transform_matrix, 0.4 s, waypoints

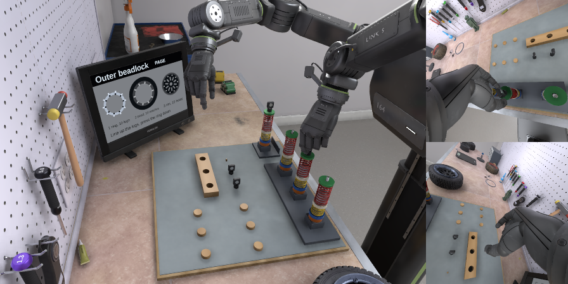R 595 -100 252, -16 9 -98, 49 87 0, 28, tips 13 11 104, 13 68 105, 5 36 62, -8 34 55, -18 33 50. L 372 38 190, -22 -17 -96, -76 -58 28, 15, tips 12 -20 104, 13 -59 105, 5 -37 62, -8 -34 55, -18 -33 50. Base. Camera 717 581 601, -16 -81 -57, -98 18 3
right matrix: -0.859 0.488 -0.156 0.595 0.480 0.873 0.085 -0.100 0.178 -0.002 -0.984 0.252; gripper: 0.028; thumb: 0.013 0.011 0.104; index: 0.013 0.068 0.105; middle: 0.005 0.036 0.062; ring: -0.008 0.034 0.055; little: -0.018 0.033 0.050
left matrix: 0.607 -0.763 -0.223 0.372 -0.795 -0.583 -0.171 0.038 0.000 0.281 -0.960 0.190; gripper: 0.015; thumb: 0.012 -0.020 0.104; index: 0.013 -0.059 0.105; middle: 0.005 -0.037 0.062; ring: -0.008 -0.034 0.055; little: -0.018 -0.033 0.050
base: 0.000 0.000 0.000

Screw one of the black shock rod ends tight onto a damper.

right matrix: -0.859 0.487 -0.157 0.595 0.480 0.873 0.085 -0.100 0.178 -0.002 -0.984 0.252; thumb: 0.012 0.010 0.104; index: 0.013 0.067 0.105; little: -0.017 0.033 0.050
left matrix: 0.606 -0.763 -0.224 0.372 -0.796 -0.581 -0.170 0.038 0.000 0.282 -0.960 0.190; gripper: 0.000; thumb: 0.013 -0.027 0.104; index: 0.014 -0.052 0.105
